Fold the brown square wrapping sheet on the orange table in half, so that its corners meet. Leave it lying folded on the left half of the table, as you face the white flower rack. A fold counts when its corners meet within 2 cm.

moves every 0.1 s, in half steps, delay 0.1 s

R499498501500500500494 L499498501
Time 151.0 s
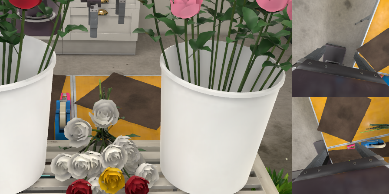C529 R465658644500600500516500401110e416561672 L486675728500600500516500401110e435577751

R509506506500504500500
R524520512500510500483
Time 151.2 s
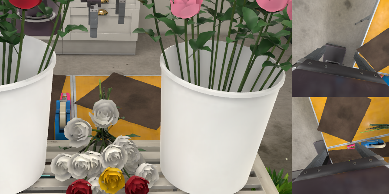C529 R466659645500600500515500401104e417561672 L486674728500600500516500401110e435577751

R544538520500516500500
R563554527500522500488
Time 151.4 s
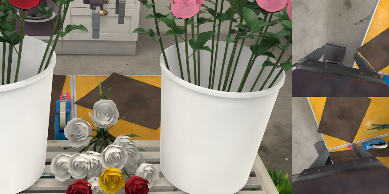C529 R471662647499600500509500400093e422562670 L486674728500600500516500401110e435577751

R574564533499526499500
R577566535500528497489
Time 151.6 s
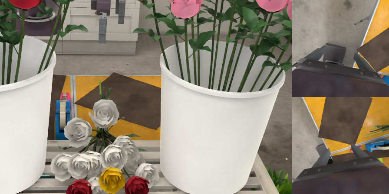C529 R479669650499600500500500400081e431565668 L486674727500600500516500401110e435577751

R576564534500528497500
R577564533500528497488
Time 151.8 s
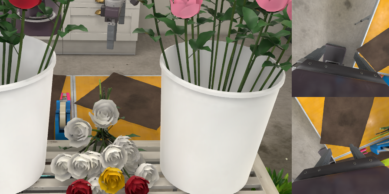C529 R487677653499600500489499401070e440569668 L487674728500600500516500401110e435577751

R576564534500528497500
R576564534501528496488
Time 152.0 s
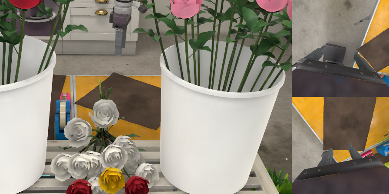C529 R495684657498600500479499402058e449574668 L486674728500600500516500401110e435577751

R577564533501526496500
R577564533500526497490
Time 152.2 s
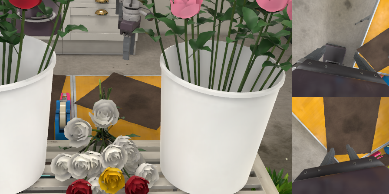C529 R501689659499600500471500404046e453577668 L487674728500600500516500401110e435577751

R573568531500526497500
R566576527500524497500
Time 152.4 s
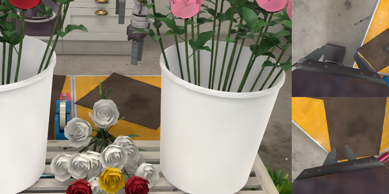C529 R511698663498600500460499408036e464589670 L487674728500600500516500401110e435577751

R547578520500518497500
R524574512500510497500
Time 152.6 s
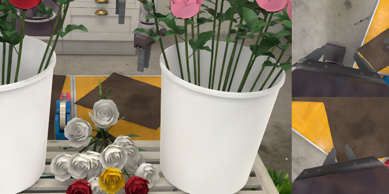C529 R517707665498600500454499411036e470597671 L487674728500600500516500401110e435577751

R509560506
R503542503
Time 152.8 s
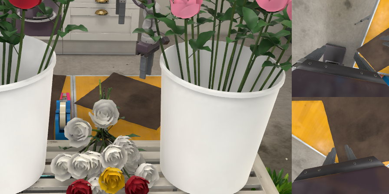C529 R518713666498600500452499412036e471600671 L487674728500600500516500401110e435577751

R501524501
R499508501500500497500
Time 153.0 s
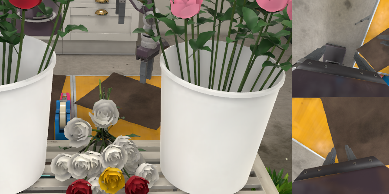C529 R518717666499600500452499412036e473605671 L486674728500600500516500401110e435577751

hold
hold
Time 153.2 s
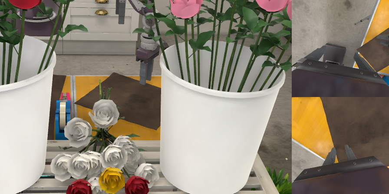C529 R518718666500600500452500412036e473604671 L486674728500600500516500401110e435577751

hold
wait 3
R496496501
